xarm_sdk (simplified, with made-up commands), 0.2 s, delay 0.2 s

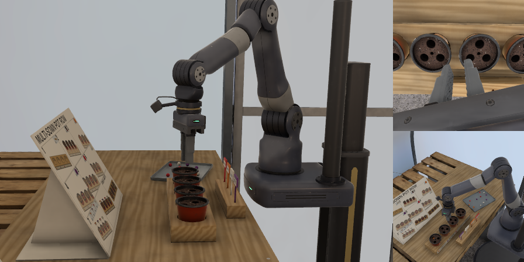R 400 303 151, 1 1 -100, 29 -96 0, 20. Base. Camera 501 1541 447, -10 -98 -18, -100 10 2
arm.set_servo_cartesian([399.9, 302.7, 150.8, -179.9, -0.6, 16.8])
arm.set_gripper_position(152)
base.move(0.0, 0.0, 0.0)

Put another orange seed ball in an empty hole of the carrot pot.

arm.set_servo_cartesian([391.1, 204.7, 143.2, -180.2, -0.3, 30.5])
base.move(0.0, -0.1, 0.0)
